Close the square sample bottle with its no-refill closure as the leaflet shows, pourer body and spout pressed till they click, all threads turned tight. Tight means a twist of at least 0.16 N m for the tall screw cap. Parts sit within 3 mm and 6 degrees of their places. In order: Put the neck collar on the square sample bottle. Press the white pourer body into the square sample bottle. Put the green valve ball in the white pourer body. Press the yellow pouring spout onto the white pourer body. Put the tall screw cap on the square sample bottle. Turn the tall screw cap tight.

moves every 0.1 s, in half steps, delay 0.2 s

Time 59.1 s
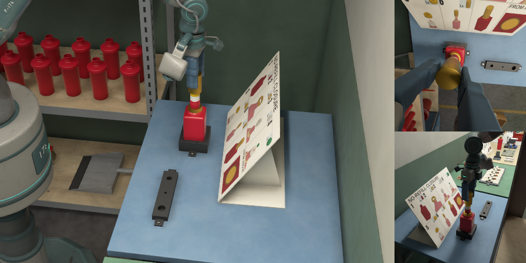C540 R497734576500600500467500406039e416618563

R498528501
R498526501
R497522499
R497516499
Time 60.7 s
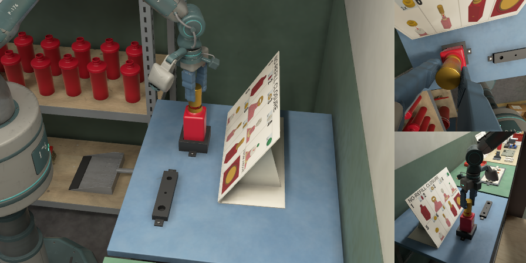C540 R495745577501600500434501425039e420622563

R491504518502610501500
R495504520502610501500
R500504520502610500500
R504504520502610500500
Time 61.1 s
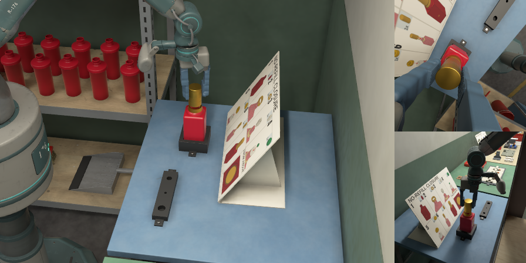C540 R493745580501600499400501498039e419621565

R507504517502610499500
R510504515502610499500
R513504512502610499500
R515502510502610497500
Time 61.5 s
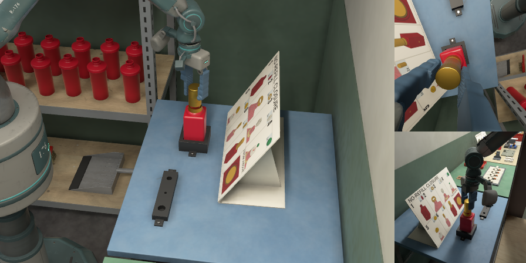C540 R495746584500600499431501572039e420622567

R515502505502610496500
R516502500502610499500
R516502497502612498500
R515502494502612498500
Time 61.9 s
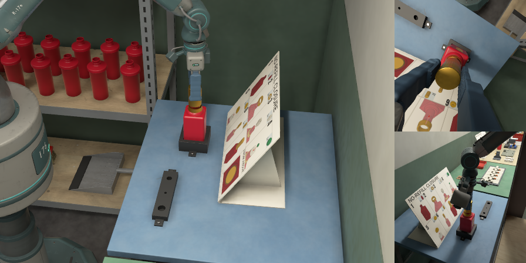C540 R498746586499600499505501600039e422624568

R513502491501610497500
R511502488501610497500
R509502483500612497500
R505502482499612497500
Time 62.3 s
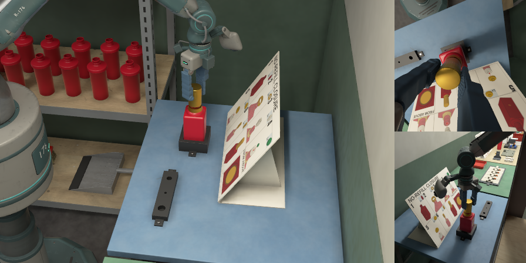C540 R502746584499600500577501564039e424627567

R501502481499610497500
R499502484498606498500
R496502486498586498500
R495502489500560498500
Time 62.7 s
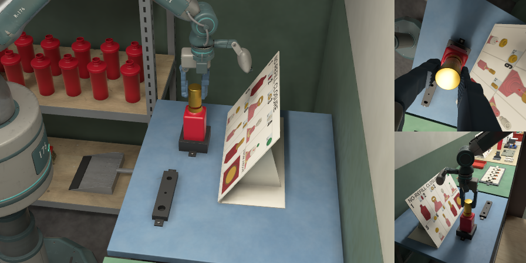C540 R503746580499600501599501487039e425627565

R497502493499532498500
hold
hold
R500502500497502499511
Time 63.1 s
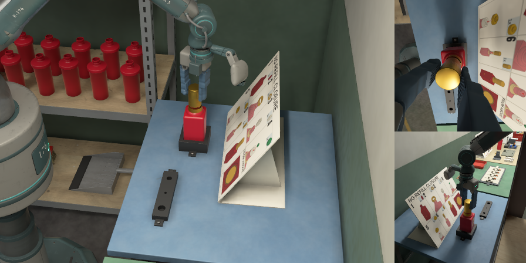C540 R503746578500600501588501452039e425626564

hold
R498502501499500498500
hold
R497496499499498498500
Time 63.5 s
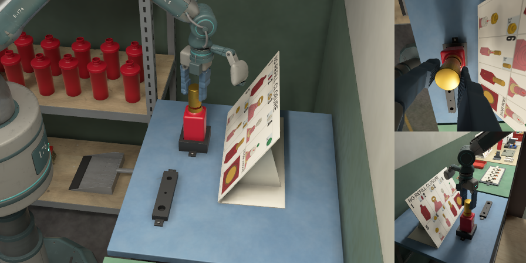C540 R503746578499600501587501451046e425627564

R500494500499484498500
R504492503500464500500
R507494510500432500500
R507496517500404500500
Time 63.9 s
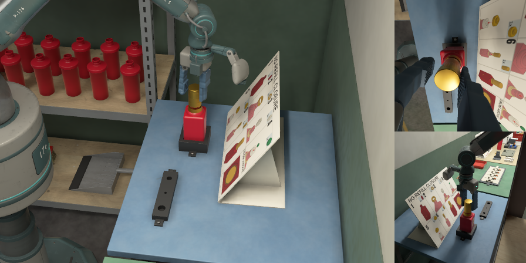C540 R503746579500600500591500459050e425627565

R499498521500392500500
R493498520500390500500
R488496520500390500500
R484496517502390501500
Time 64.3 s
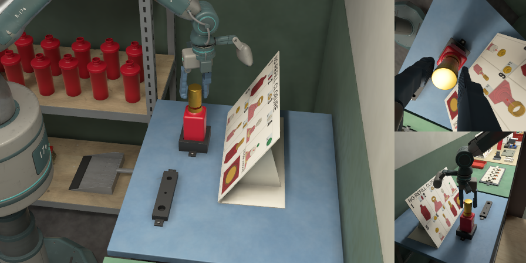C540 R504746583500600500596500528050e426628566

R479498513502390501500
R477498508500390500500
R475496506500390500500
R475498503501390502500
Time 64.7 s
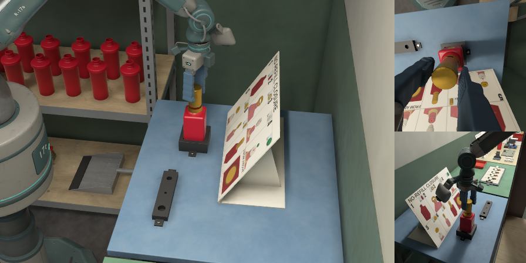C540 R501746586500600500544500590050e424626568

R475498495500390502500
R477498490500390502500
R477496485499390502500
R480496483500390500500
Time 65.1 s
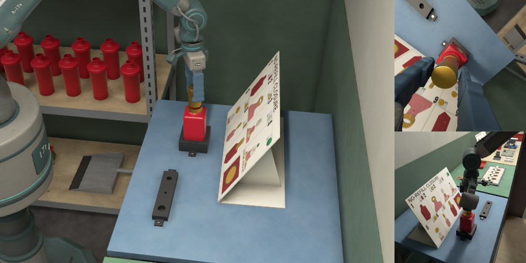C540 R496746586500600500463500593050e421624569

R484498479500390500500
R490498477500390503500
R495498476499390503500
R498498476500390500500
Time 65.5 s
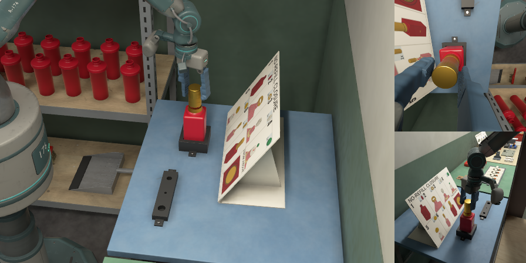C540 R492746583501600500406501535050e419621567

R501496476500390500500
R506496479498390500500
R512498481498390499500
R516498487500396500496
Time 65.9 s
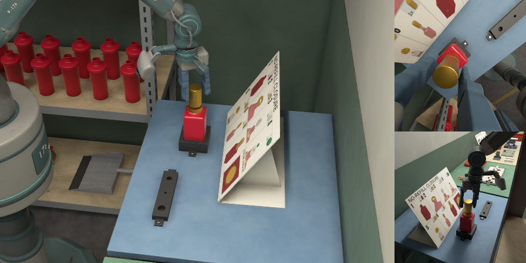C540 R493746578500600500411500454050e419620564

R516498493499418501500
R509498499498446501481
R503498501500474500500
R498496501499492498500
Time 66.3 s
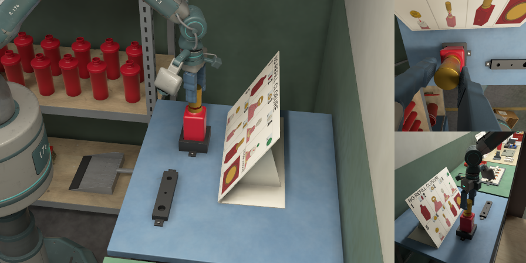C540 R496746576499600500460500408041e421622563

hold
R498496501500504500500
R496498499500518500500
R492500503500540500500
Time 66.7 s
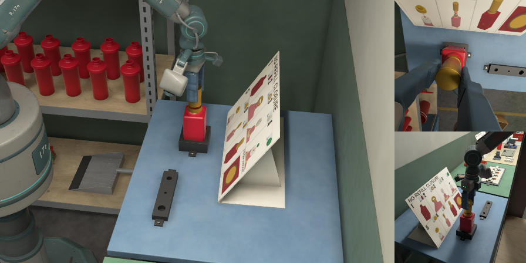C540 R497746576500600500467500406039e421622563

R488500507499570498500
R485500510500596500500
R486500515500608500500
R488500516500608500500
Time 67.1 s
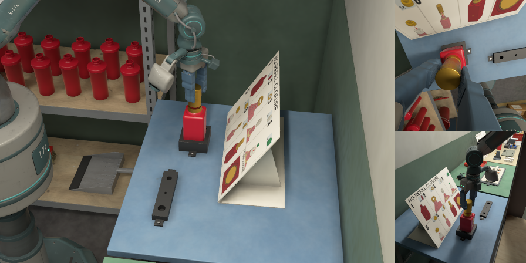C540 R495746577500600500433500426039e421622564

R493500517502608501500
R496500518502610501500
R500500518502610500500
R504500518502608500500
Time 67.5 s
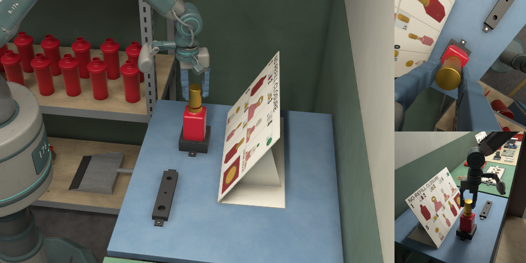C540 R493746580500600500400500499039e420621565

R507500517502608499500
R510500515502610499500
R515498511502610499500
R517498508501608498500
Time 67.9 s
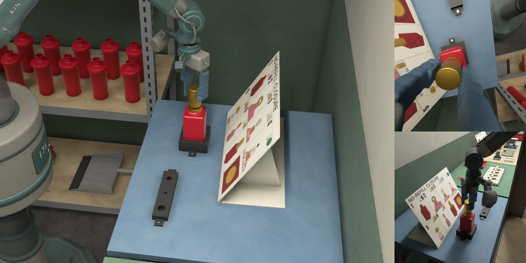C540 R495746584500600499431500572039e420622567

R518498504501608498500
R516500500501610496500
R516500495500610496500
R517498493500608498500
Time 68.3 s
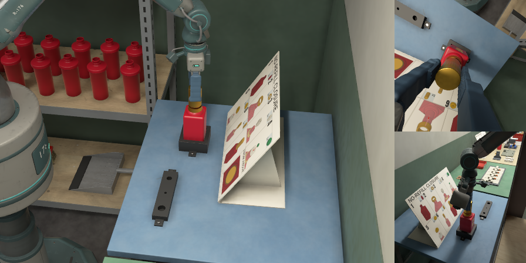C540 R498746586499600499506501600039e423625568

R515498490501608497500
R512498485501610497500
R509498483500610497500
R505498482499608497500
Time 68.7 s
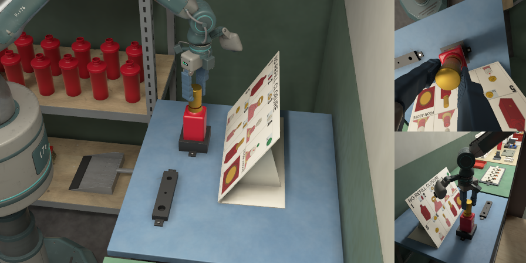C540 R502747584499600500578501563039e425627568

R501498481499608497500
R499498482498606498500
R497498484498584498500
R495498489498558499500
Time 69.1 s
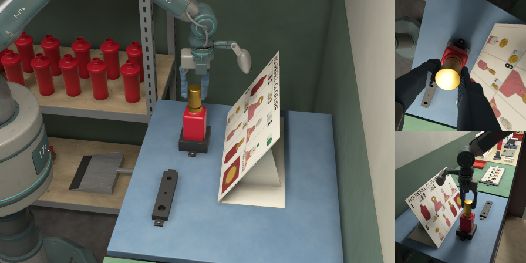C540 R503747580500600501599501486039e425627566

R498498494497530499500
hold
R499498498
R499498498499500498500
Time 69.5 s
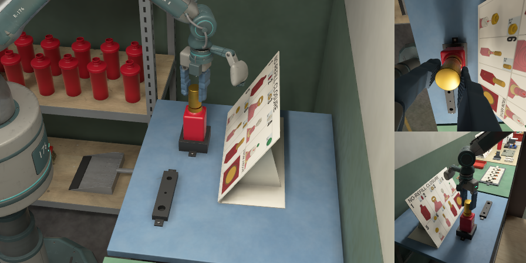C540 R503747578500600500587501451039e425627564

R499498498499502498511
hold
hold
hold
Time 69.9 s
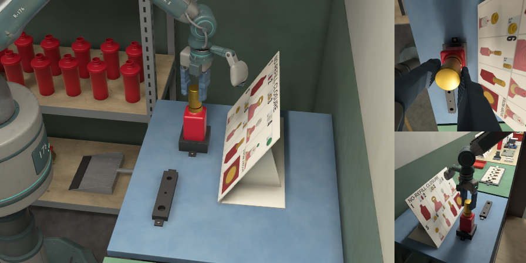C540 R503747578500600500587501451039e425627564

R497498499500496500500
R500496500500482500500
R504498503500464500500
R505496511500434500500
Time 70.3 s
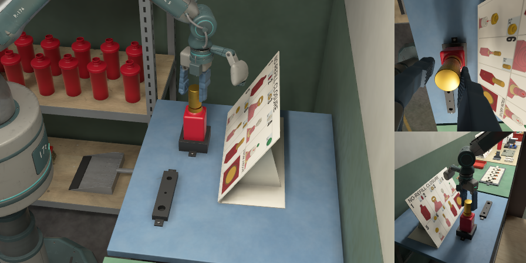C540 R503747578500600500588500453050e425627565

R505498517500406500500
R499498521500392500500
R493498520500388500500
R488496520500388500500
